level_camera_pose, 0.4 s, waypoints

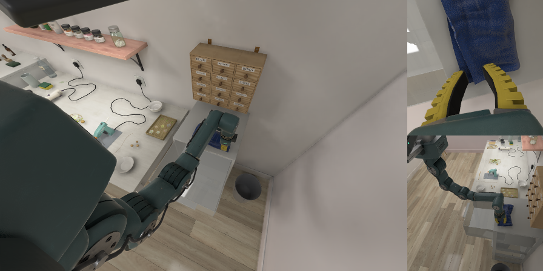R 120 658 406, 6 99 16, 31 -17 93, 31. Base. Head 113 54. Camera 1565, 0 81 58, 100 0 0
R530664351506599516531483593031 B500500500 E500500

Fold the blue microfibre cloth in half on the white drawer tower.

R530669351506599516531483593030
